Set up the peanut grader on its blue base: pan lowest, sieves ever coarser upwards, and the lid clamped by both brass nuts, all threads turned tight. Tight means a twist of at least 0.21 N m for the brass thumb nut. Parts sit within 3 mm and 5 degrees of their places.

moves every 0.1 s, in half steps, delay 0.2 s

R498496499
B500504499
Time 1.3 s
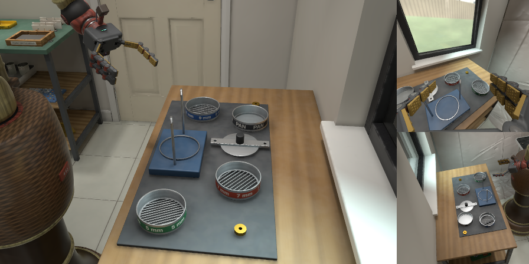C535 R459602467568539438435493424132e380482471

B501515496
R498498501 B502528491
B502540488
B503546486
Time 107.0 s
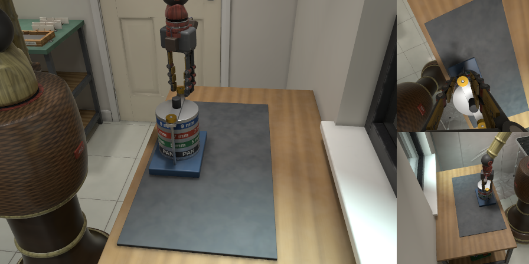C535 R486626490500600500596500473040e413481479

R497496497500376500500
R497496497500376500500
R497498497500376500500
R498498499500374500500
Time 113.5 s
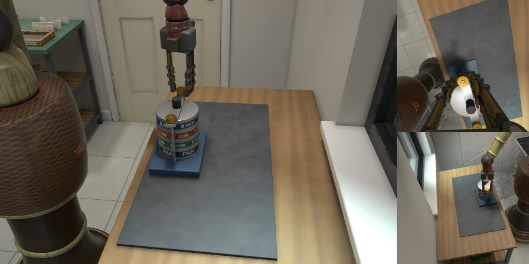C535 R486627490500600500599500485040e413482479

R498496499500374500500
R499496498500376500500
R499496496500376500500
R499496496500376500500
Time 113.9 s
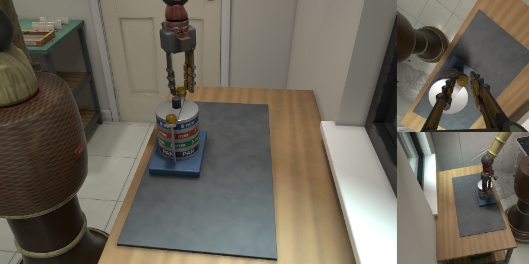C535 R486627490500600500574500567040e413482479

R497496497500376500500
R498498499500374500500
R498498499500374500500
R498498499500376500500
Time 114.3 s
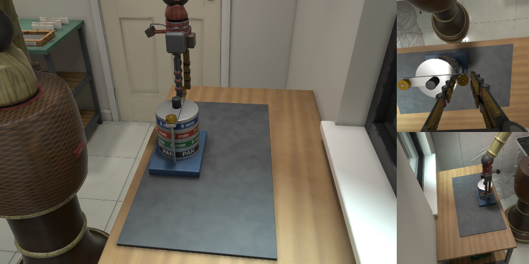C535 R486626490500600500496500600040e413482479

R498496499500376500500
R498496499500376500500
R499496498500374500500
R499496498500374500500
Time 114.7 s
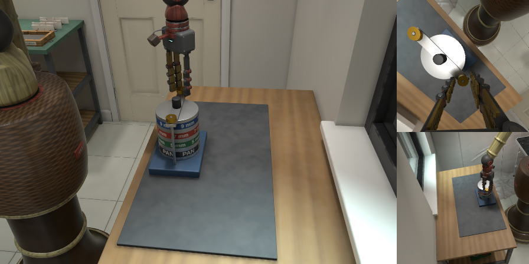C535 R486627490500600500420500560040e413482479

R498496501500376500500
R498498501499376498500
R498498499499376498500
R495496497500376500500
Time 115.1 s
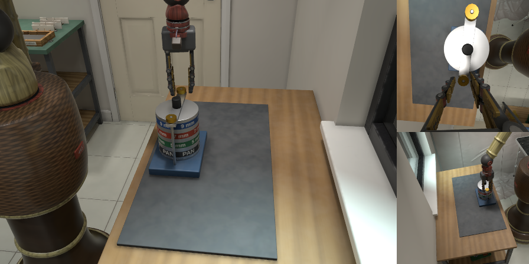C535 R486627490500600500403500477040e413482479

R496496499500376500460
R498496499500374500500
R498498499500382500500
R498496499500424500500
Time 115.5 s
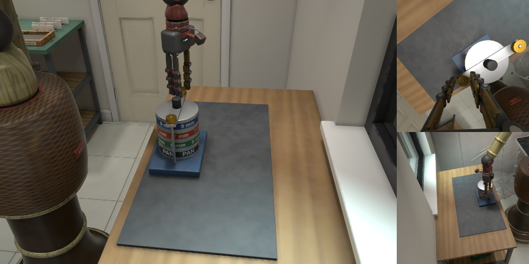C535 R486627490500600500456500410040e413482479

R498496499500470500500
hold
R498496501500508500500
R500496500502550499500
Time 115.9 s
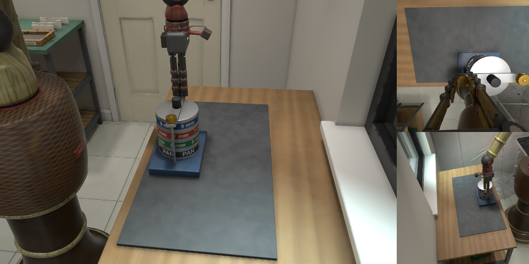C535 R486627490500600500489500401028e413482479

R500496500502596499500
R500496500501622498500
R500496500499628498500
R500496500500628500500
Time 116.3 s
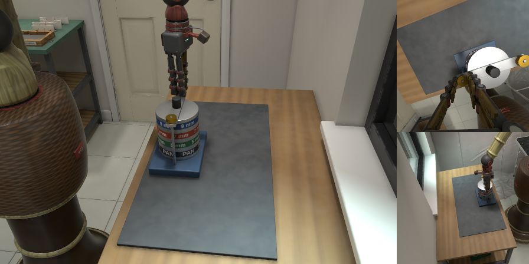C535 R486627490500600500439500420027e413482479

R499496498502628499500
R499496498502628499500
R499496498502628499500
R499496498500628500500
